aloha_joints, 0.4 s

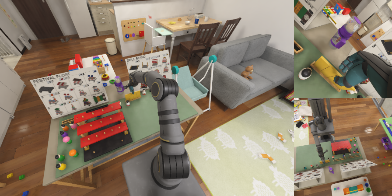R joints 23 49 27 76 -30 32 12, 630 -34 102, -14 0 -99, 99 0 -14, 22, tips 13 22 104, 17 57 105, 4 57 105. Torso joints 508. Base. Camera 11 125 728, 60 -28 -74, -42 -91 0
[0.397, 0.856, 0.467, 1.320, -0.518, 0.558, 0.213, 0.27, 0.013, 0.022, 0.104, 0.017, 0.057, 0.105, 0.004, 0.057, 0.105, 0.508, 0.000, 0.000, 0.000]

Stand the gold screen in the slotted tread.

[0.388, 0.892, 0.446, 1.326, -0.530, 0.514, 0.217, 0.28, 0.013, 0.022, 0.104, 0.017, 0.057, 0.105, 0.003, 0.057, 0.105, 0.508, 0.000, 0.000, 0.000]
